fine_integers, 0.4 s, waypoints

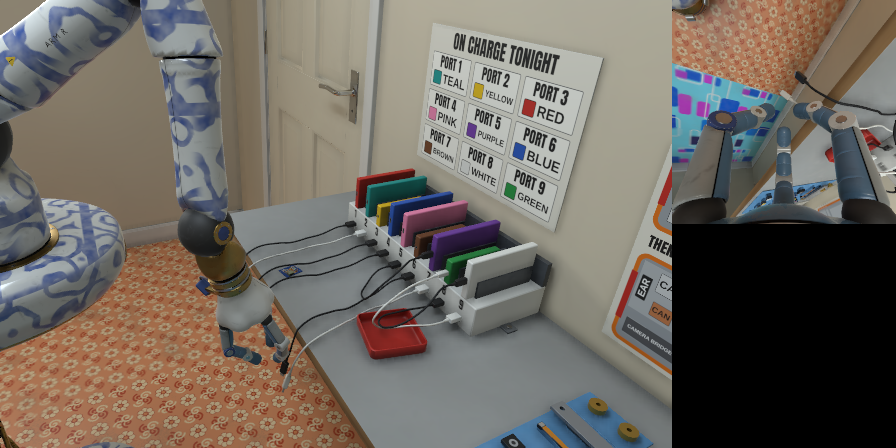R 402 -192 795, 31 -3 -95, 95 -5 31, 26, tips 0 -21 146, 18 10 147, -18 10 146. Base. Camera 198 -784 1367, 42 77 -47, 89 -46 4
40197,-19242,79470,21006,19802,2991,2585,0,-2069,14621,1824,1044,14662,-1831,1043,14635,0,0,0

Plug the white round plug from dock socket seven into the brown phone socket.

42406,-19122,73302,20518,19078,1767,2578,0,-2066,14618,1827,1048,14658,-1833,1048,14631,-1,2,0
